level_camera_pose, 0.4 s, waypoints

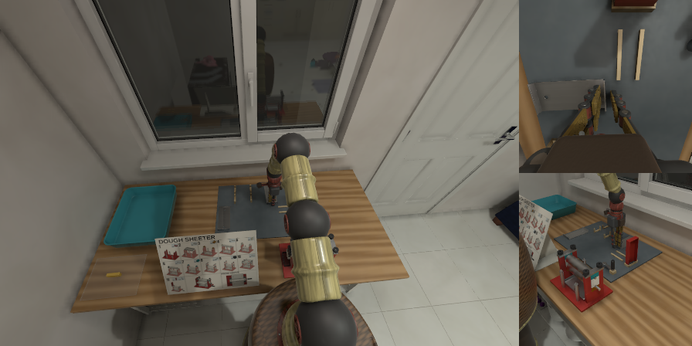R 81 1056 718, 1 100 -1, 11 -1 -99, 20. Base. Camera 1090, 0 74 67, 100 0 0
R520764430501600499511499401020 B500500500

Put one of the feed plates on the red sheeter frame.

R520764429501600500511499401000
